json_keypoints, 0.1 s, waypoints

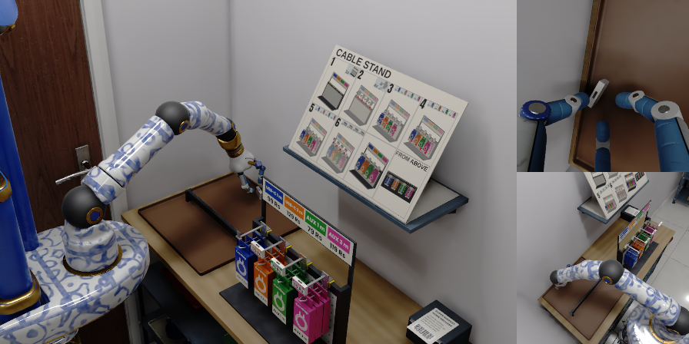R 704 126 63, 36 -13 -92, -87 32 -38, 37, tips 0 -27 146, 23 13 147, -23 13 146. Base. Camera -404 -1342 1290, 51 67 -54, 79 -61 0
{"arm": {"points": [661.4, 142.0, 173.5, 729.1, 116.9, 73.4, 679.4, 135.2, 51.6], "thumb": [0.0, -27.1, 146.3], "index": [22.9, 13.1, 146.6], "middle": [-23.1, 13.1, 146.5]}, "base": [0.0, 0.0, 0.000]}

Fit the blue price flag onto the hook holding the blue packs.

{"arm": {"points": [662.8, 140.9, 171.1, 730.5, 115.6, 71.1, 681.4, 134.3, 49.3], "index": [23.1, 13.2, 146.7], "middle": [-22.8, 13.3, 146.6]}, "base": [0.1, 0.0, 0.000]}
